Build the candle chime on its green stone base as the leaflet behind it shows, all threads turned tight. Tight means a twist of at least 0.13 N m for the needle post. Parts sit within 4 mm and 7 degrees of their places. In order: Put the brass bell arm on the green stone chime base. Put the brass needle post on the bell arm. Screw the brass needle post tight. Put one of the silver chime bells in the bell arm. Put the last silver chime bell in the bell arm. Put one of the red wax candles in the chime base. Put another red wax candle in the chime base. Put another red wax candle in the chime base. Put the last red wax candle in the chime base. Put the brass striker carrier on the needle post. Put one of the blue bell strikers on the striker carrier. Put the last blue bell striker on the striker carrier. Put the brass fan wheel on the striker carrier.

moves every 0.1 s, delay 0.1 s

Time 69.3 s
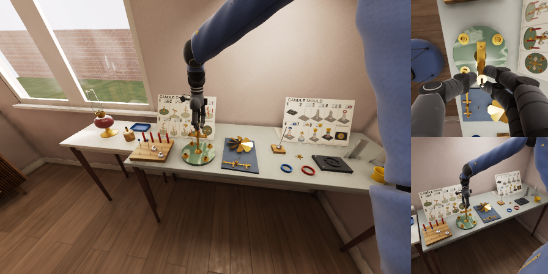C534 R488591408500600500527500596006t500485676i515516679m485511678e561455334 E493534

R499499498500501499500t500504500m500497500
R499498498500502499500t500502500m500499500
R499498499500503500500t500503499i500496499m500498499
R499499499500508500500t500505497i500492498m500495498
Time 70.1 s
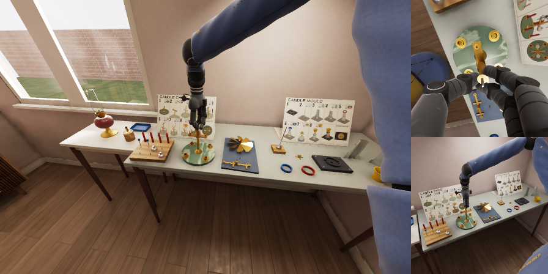C534 R488591408500600500553500584000t500490676i515516678m485504676e568462340 E493534

R496499497500549499500t500512495i500489496m500493497
R496499498500549499500t500511495
R496500499500550500500i500488496
R496499499500550500500
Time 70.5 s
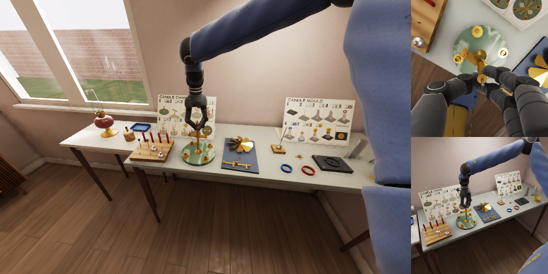C535 R486591407500600500596500527000t500491676i515515678m485502676e572470346 E493534

R497499500500550499500e502516512
R497500500500549499500
R497500500500549499500
R498500501500550500500e503517510
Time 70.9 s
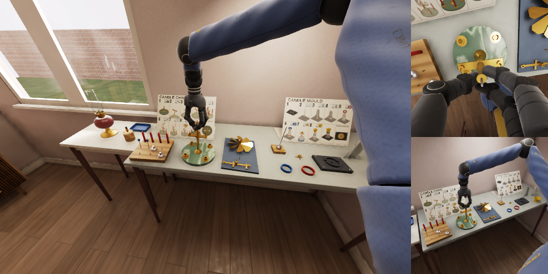C535 R485591408500600500589500454000t500490676i515515678m485502676e575477351 E493534

R499500501501550500500
R499500500501549499500
R500500501500549499500
R500500501500546500500e500507505
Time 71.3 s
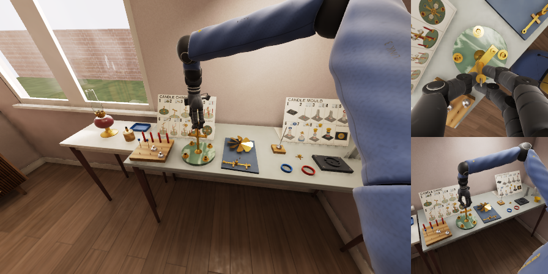C535 R485591409500600501533501406000t500489676i515514678m485501676e577483354 E493534

R501500500500540500500e494489495
R501499499500535500500e492485492
R501499499500532500500
R502500499500532500500
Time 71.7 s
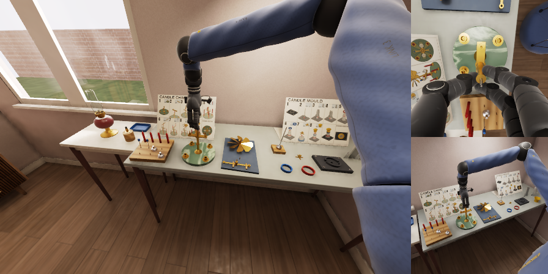C535 R485591410500600500471500404000t500489676i515514678m485501676e576481353 E493534

R503500499500532500500e500503502
R503500498500532499500e496494497
R502499498500532499500
R501500498500533500500e503508505
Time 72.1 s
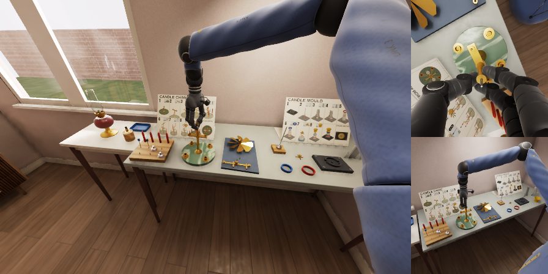C535 R486591411500600500430500429000t500490676i515514678m485501676e576481353 E493534

R502500498500532500500e503504502
R501499497500526500500
R499499498500513500500
hold
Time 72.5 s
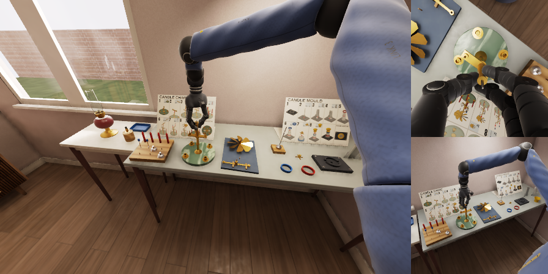C534 R487591411500600500406500467000t500490676i515513678m485501676e577482354 E493534

hold
Rt500507497i500495498m500497499
Rt500501500i500499500m500499500
R498499498501498500500t500499500i500501500m500501500
R498499498501496500500t500497500i500503500m500503500e496498499
R497499499500488500500t500497500i500504500m500504500
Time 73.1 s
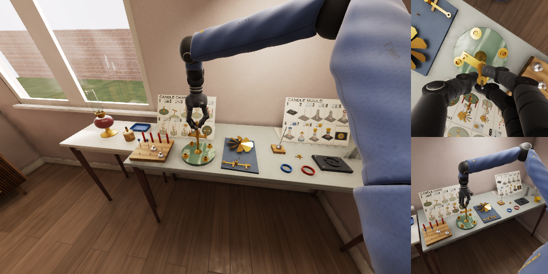C534 R487591411500600500405500469000t500488677i515514678m485502676e578482354 E493534

R497499500500478500500t500493500i500508500m500512501
R497499500500465500500t500485499i500514500m500520501
R497499499500454500500i500510500m500519501e490488494
R496498499500450500500t500492500i500505500m500513501
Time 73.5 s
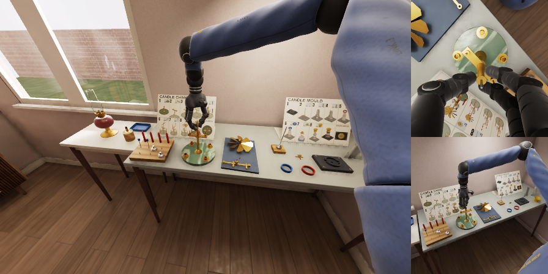C535 R486591411500600500420500440014t500480676i515521678m485512677e575479352 E493534

R496497498500450500500
R497499498500450500500m500503501e489486492
R498499498500449500500
R498499497500452500500e497497498
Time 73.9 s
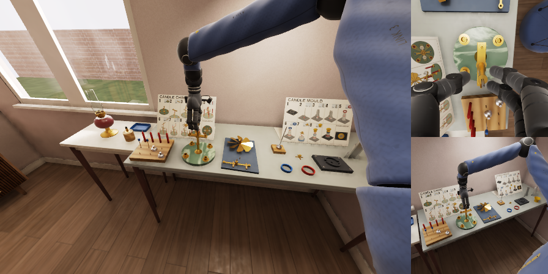C535 R485591411500600500484500401032t500472676i515527678m485525678e570472348 E493534

R499500496500456500500
R499503497500464500500e500501501
R498504497500473500500e504510507
R499507498500484500500e507516511
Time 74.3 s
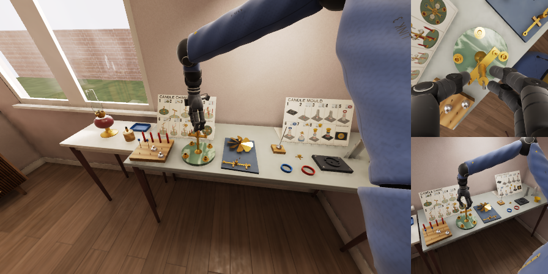C534 R485592410500600500548500412032t500472676i515527678m485526678e569470347 E493534

R500510499
R499509499500499500500
R499508498
R499506498
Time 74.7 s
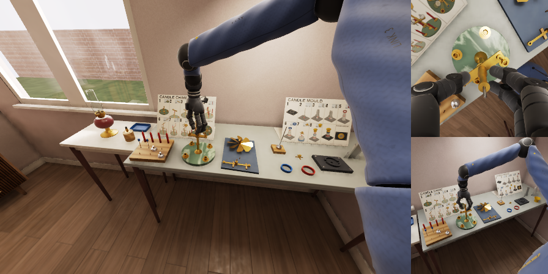C535 R485596410500600500561500421032t500472676i515527678m485526678e571475350 E493534

R499503499
R499501499
hold
hold
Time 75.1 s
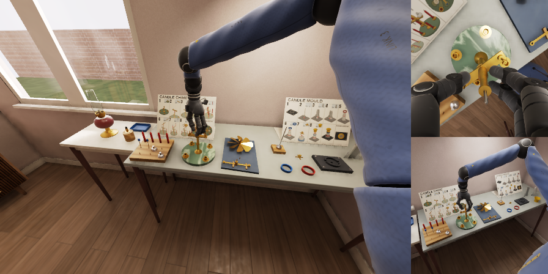C534 R485598410500600500561500420032t500472676i515527678m485526678e571476351 E493534

Rm500499500
Rt500504500i500496500m500495500
R499499498
Rt500504500i500496500m500495500
Rt500504500i500496500m500495500
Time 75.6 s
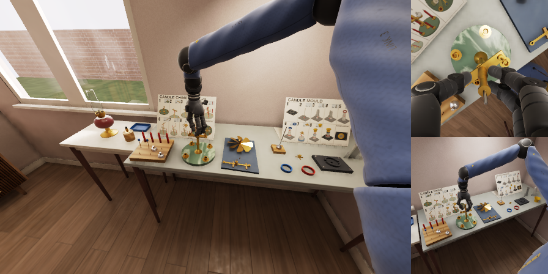C534 R485598409500600500561500420025t500476676i515524678m485522678e571476351 E493534

Rt500504500i500496500m500495500
Rt500504500i500496500m500495500
Rt500504500i500501500m500495500
Rt500504500i500501500m500495500
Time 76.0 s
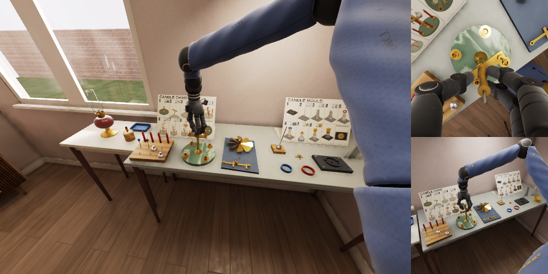C534 R485598409500600500561500420017t500480676i515521678m485516678e571476351 E493534

Rt500504500m500495500
Rt500504500m500495500
Rt500504500m500495500
Rt500504500m500495500
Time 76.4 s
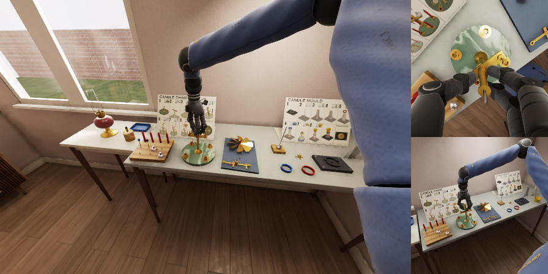C534 R485598409500600500561500420010t500485676i515522678m485511678e571476351 E493534

Rt500504500
Rt500504499i500496499m500496499
Rt500514493i500488496m500490495
R500499498500501500500t500520489i500482493m500485492
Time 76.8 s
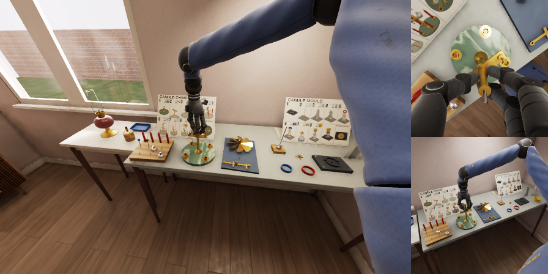C534 R485598409500600500561500420004t500488677i515522678m485506678e571476351 E493534

Rt500517491i500485495m500489494
Rt500518492i500484495m500491496
R500498498500501500500t500520490i500482494m500490495
R500498498500503500500t500523488i500480493m500488494
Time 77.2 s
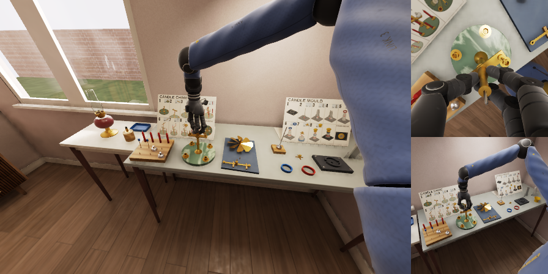C535 R485599409500600500560500420000t500489676i515520678m485500675e571476351 E493534

R500498498500505500500t500526485i500478491m500486492
R500498498500507500500t500527485i500477491m500485492
R500498499501510500500
R500498499501512500500
